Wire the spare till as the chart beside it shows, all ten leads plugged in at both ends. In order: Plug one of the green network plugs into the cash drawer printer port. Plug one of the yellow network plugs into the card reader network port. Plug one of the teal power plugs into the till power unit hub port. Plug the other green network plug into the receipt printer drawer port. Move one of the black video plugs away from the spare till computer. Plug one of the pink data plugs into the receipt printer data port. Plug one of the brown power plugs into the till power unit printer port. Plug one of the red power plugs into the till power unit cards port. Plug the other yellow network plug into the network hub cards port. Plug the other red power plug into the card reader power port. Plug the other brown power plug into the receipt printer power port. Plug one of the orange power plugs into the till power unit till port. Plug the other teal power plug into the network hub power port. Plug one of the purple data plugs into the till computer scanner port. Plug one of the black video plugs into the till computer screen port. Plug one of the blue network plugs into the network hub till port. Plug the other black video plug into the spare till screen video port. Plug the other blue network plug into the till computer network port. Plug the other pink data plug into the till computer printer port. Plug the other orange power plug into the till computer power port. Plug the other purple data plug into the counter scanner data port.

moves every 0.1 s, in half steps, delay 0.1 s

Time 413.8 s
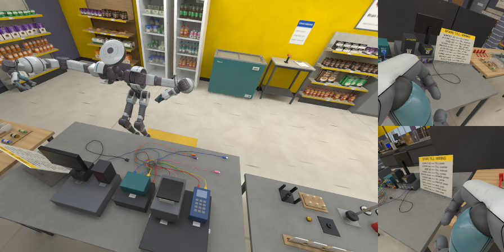C542 R178677538576565505507500400010t524536633i526580635m509554592e171670664 L450667514431565533544501590009t524463633i526420635m509446593e510687619

hold
hold
hold
hold
B500502500
B500504500
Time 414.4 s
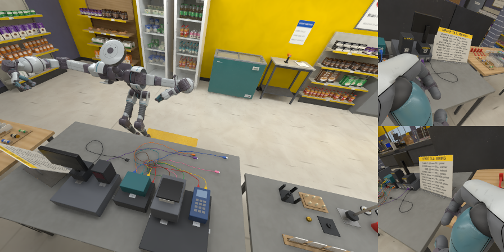C542 R179677538576565505507500400010t524536633i526580635m509554592e171670664 L450667514432564534545500589009t524463633i526420635m509446593e510687618

B500506500
B500507500
B500509500
B500511500
B500514500
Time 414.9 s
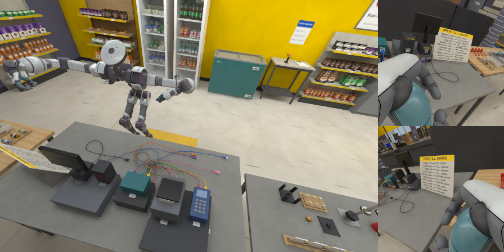C542 R182677537576565505507500400010t524536633i526580635m509554592e175670663 L453667514432564534545500589009t524463633i526420635m509446593e514687617

B500515500
B500517500
B500518500
B500521500
B500522500
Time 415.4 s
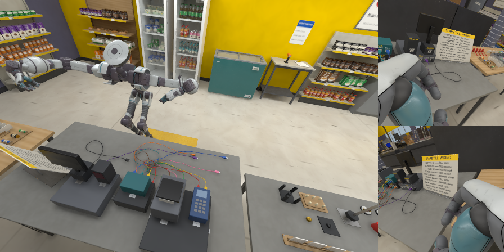C542 R190677536576565505507500400010t524536633i526580635m509554592e183670661 L461667512432564534545500589009t524463633i526420635m509446593e523687615

B500524500
B500525500
B500527499
B500528499
B500530500
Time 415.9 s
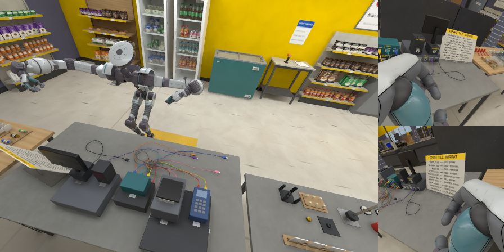C542 R201677534576565505507500400010t524536633i526580635m509554592e193670659 L472667510432564534545500589009t524463633i526420635m509446593e533687613

B500531500
B500533500
B501534500
B501535500
B500536500
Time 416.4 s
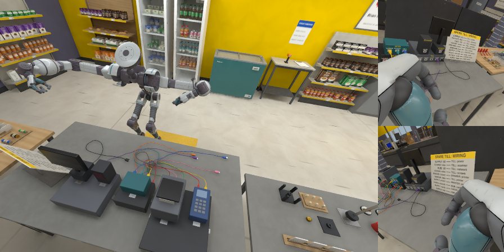C542 R217677531576565505507500400010t524536633i526580635m509554592e209670656 L488667507432564534545500589009t524463633i526420635m509446593e548687610

B500538499
B500539500
B500539500
B500540500
B500541499
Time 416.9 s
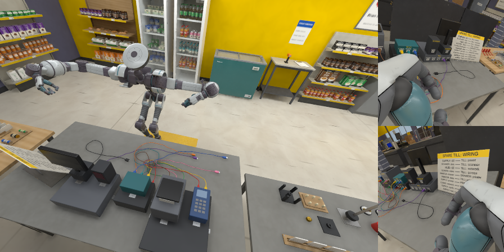C542 R235677527576565505507500400010t524536633i526580635m509554592e228670652 L507667503432564534545500589009t524463633i526420635m509446593e567687606

B500542499
B500542500
B500543500
B500543500
B500543500
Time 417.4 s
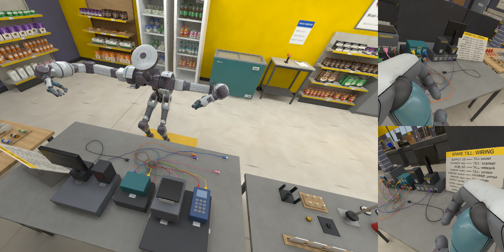C542 R256677523576565505506500400010t524536633i526580635m509554592e248670648 L527667498432564534545500589009t524463633i526420635m509446593e588687601

B500544500
B500544500
B500544499
B501544499
B501544500
